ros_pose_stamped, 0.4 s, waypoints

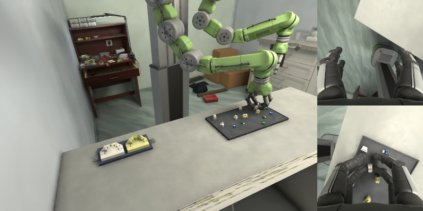R 491 67 31, -5 27 -96, 99 17 0, 13, tips 18 -14 147, 18 15 147, -18 15 147, -18 -15 147. L 399 381 122, 0 0 -100, 23 -97 0, 126, tips 18 74 147, 18 -74 147, -18 -74 147, -18 74 147. Base. Camera 843 -742 504, -73 47 -50, 57 81 -7
right_pose: {position: {x: 0.4908, y: 0.0673, z: 0.0307}, orientation: {x: -0.639, y: -0.757, z: -0.090, w: 0.107}}
right_gripper: {position: 0.0131}
right_thumb: {thumb_x: 0.0184, thumb_y: -0.0141, thumb_z: 0.1469}
right_index: {index_x: 0.0184, index_y: 0.0150, index_z: 0.1467}
right_middle: {middle_x: -0.0184, middle_y: 0.0147, middle_z: 0.1469}
right_ring: {ring_x: -0.0184, ring_y: -0.0150, ring_z: 0.1470}
left_pose: {position: {x: 0.3994, y: 0.3812, z: 0.1216}, orientation: {x: -0.993, y: -0.115, z: 0.000, w: 0.000}}
left_gripper: {position: 0.1261}
left_thumb: {thumb_x: 0.0184, thumb_y: 0.0740, thumb_z: 0.1466}
left_index: {index_x: 0.0184, index_y: -0.0741, index_z: 0.1465}
left_middle: {middle_x: -0.0184, middle_y: -0.0741, middle_z: 0.1465}
left_ring: {ring_x: -0.0184, ring_y: 0.0741, ring_z: 0.1465}
base: {forward: 0.0000, left: 0.0000, turn_left: 0.000}

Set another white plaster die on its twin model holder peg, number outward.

right_pose: {position: {x: 0.4909, y: 0.0679, z: 0.0309}, orientation: {x: -0.639, y: -0.757, z: -0.090, w: 0.107}}
right_gripper: {position: 0.0000}
right_thumb: {thumb_x: 0.0184, thumb_y: -0.0049, thumb_z: 0.1469}
right_index: {index_x: 0.0184, index_y: 0.0070, index_z: 0.1466}
right_middle: {middle_x: -0.0184, middle_y: 0.0116, middle_z: 0.1468}
right_ring: {ring_x: -0.0184, ring_y: -0.0111, ring_z: 0.1469}
left_pose: {position: {x: 0.3995, y: 0.3814, z: 0.1215}, orientation: {x: -0.994, y: -0.114, z: 0.000, w: 0.001}}
base: {forward: 0.0001, left: 0.0001, turn_left: 0.000}
